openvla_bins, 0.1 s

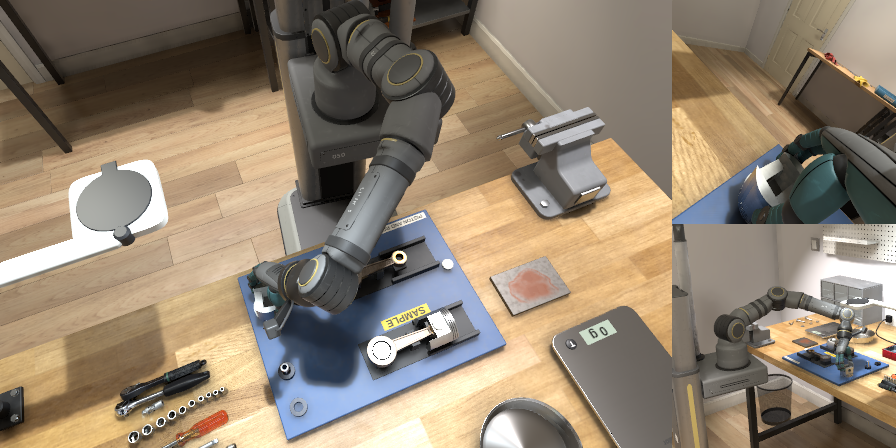R -118 130 751, -18 63 75, -61 -67 42, 49, tips 13 8 104, 20 70 105, 5 70 105. Base. Camera 766, -3 -51 -86

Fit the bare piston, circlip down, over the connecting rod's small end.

128 128 128 128 121 116 109 128 128 128 128 128 128 128 128 128 128 128 128
